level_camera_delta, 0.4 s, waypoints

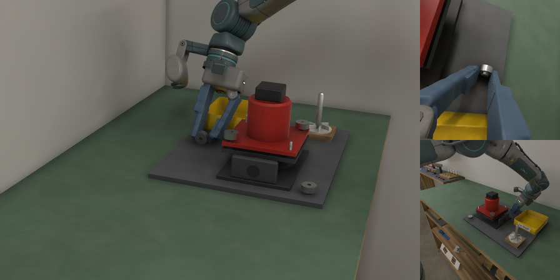R -3 460 1228, -26 87 -42, -92 -8 39, 23. Camera 488, 1 36 93, 100 -4 0

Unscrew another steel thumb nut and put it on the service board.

R500501500502500499520
